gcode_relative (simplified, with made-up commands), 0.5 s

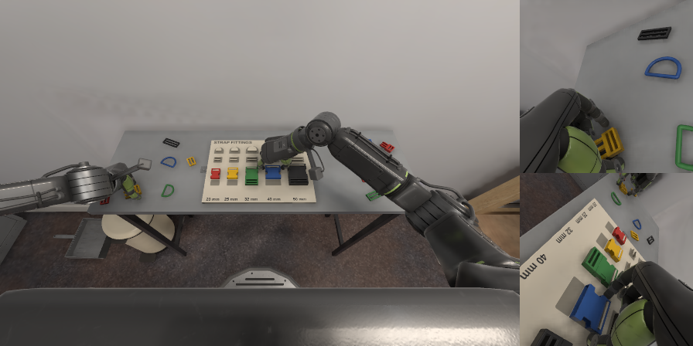R 461 -40 26, 21 0 -98, 0 100 0, 32, tips 15 14 124, 16 78 125, 7 45 62, -10 43 56, -22 42 50. L 388 376 16, 0 0 -100, -86 -51 1, 28, tips 15 -17 124, 15 -76 125, 6 -44 74, -10 -41 66, -22 -39 60. Base. Head 0 57. Camera 92 2 569, 54 0 -84, 0 -100 0

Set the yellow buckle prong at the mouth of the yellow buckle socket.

T1 G91 G1 X7.6 Y-23.3 Z25.1 A-0.1 B0.1 C-5.7 S39.9
T1 M100 (thumb) -0.1 -2.4 0.0
T1 M100 (index) -1.1 4.7 0.0
T1 M100 (middle) 0.0 -1.0 8.3
T1 M100 (ring) 0.2 -2.5 7.7
T1 M100 (little) 0.1 -1.0 4.4
T2 G91 G1 X0.0 Y0.4 Z-1.4 A0.0 B0.0 C0.0 S16.1
T2 M100 (thumb) 0.1 -2.1 0.0
T2 M100 (index) 0.0 5.6 0.2
